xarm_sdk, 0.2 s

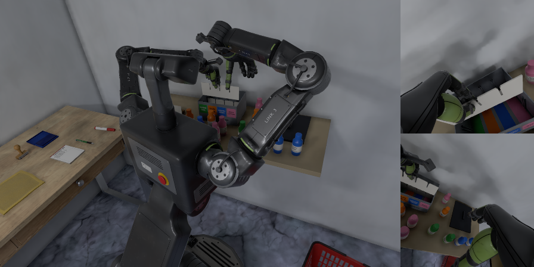R 361 -21 363, 0 0 -100, 100 0 0, 96, tips 15 -12 123, 21 106 124, 4 106 125, -13 107 122, -28 104 102. L 543 240 195, 12 -10 -99, -94 -32 -8, 0, tips 15 -38 124, 24 -52 126, 7 -53 125, -10 -42 59, -22 -40 54. Base. Camera -358 -537 797, 55 58 -60, 66 -74 -10
right.set_servo_cartesian([360.7, -21.1, 363.0, -179.9, 0.1, 90.0])
right.set_gripper_position(850)
right.move_thumb(14.9, -12.0, 123.1)
right.move_index(21.1, 105.6, 124.2)
right.move_middle(3.9, 106.3, 125.3)
right.move_ring(-12.5, 106.7, 121.6)
right.move_little(-28.2, 104.3, 102.2)
left.set_servo_cartesian([542.8, 239.8, 195.2, -175.1, -7.5, -71.9])
left.set_gripper_position(0)
left.move_thumb(15.0, -37.6, 124.3)
left.move_index(23.6, -52.0, 125.7)
left.move_middle(6.7, -52.7, 125.2)
left.move_ring(-9.8, -41.6, 59.2)
left.move_little(-21.7, -40.5, 53.8)
base.move(0.0, 0.0, 0.0)

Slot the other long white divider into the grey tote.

right.set_servo_cartesian([360.4, -20.4, 363.1, -180.0, 0.1, 90.0])
left.set_servo_cartesian([541.7, 240.2, 187.8, -175.3, -7.8, -71.6])
left.move_thumb(16.2, -43.0, 122.4)
left.move_index(23.2, -49.7, 124.9)
left.move_middle(6.4, -50.5, 124.2)
left.move_ring(-9.9, -40.9, 59.8)
left.move_little(-21.3, -40.3, 54.1)
base.move(-0.1, -0.1, 0.0)
